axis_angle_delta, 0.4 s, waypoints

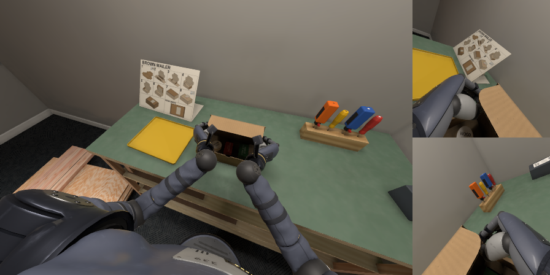R 566 -70 1034, 89 30 -33, 32 -95 0, 0, tips 14 36 123, 17 51 126, 5 51 124, -12 54 121, -28 55 109. L 562 153 1034, 90 -27 -34, -28 -96 0, 1, tips 16 -43 123, 21 -60 127, 4 -58 124, -13 -68 121, -28 -75 109. Base. Head 19 49. Camera 123 25 1475, 62 22 -75, 33 -94 0

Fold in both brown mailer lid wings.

right position: -1.7 -0.1 -2.8; rotation: -0.01 0.16 0.99 4.5; gripper: 0.0; thumb: 0.0 1.0 -0.4; index: 0.2 -1.5 -0.6; middle: 0.0 -0.3 -0.1; ring: 0.0 0.0 0.0; little: 0.0 0.0 0.0
left position: -1.7 0.2 -2.9; rotation: -0.04 0.01 -1.00 4.6; gripper: 0.0; thumb: 0.1 -0.7 -0.3; index: 0.0 1.5 -0.5; middle: 0.0 0.1 0.0; ring: 0.0 0.0 0.0; little: 0.0 0.0 0.0
base: 0.0 0.0 0.0
head: -0.8 0.0
